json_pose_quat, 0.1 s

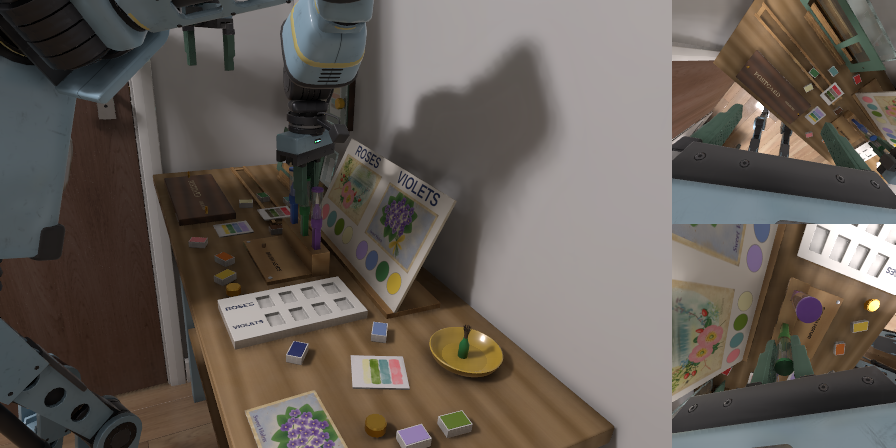R 385 -349 125, 0 0 -100, -100 0 0, 20. L 498 14 321, 0 0 -100, 0 -100 0, 110. Base. Camera -281 -859 443, 76 50 -41, 57 -82 4
{"right": {"position": [0.385, -0.349, 0.125], "rotation": [0.002, 0.708, -0.706, 0.002], "gripper": 0.020}, "left": {"position": [0.498, 0.014, 0.321], "rotation": [0.000, -1.000, -0.001, 0.000], "gripper": 0.110}, "base": [0.000, 0.000, 0.000]}

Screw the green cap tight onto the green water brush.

{"right": {"position": [0.386, -0.348, 0.125], "rotation": [-0.002, 0.702, -0.712, 0.003], "gripper": 0.010}}
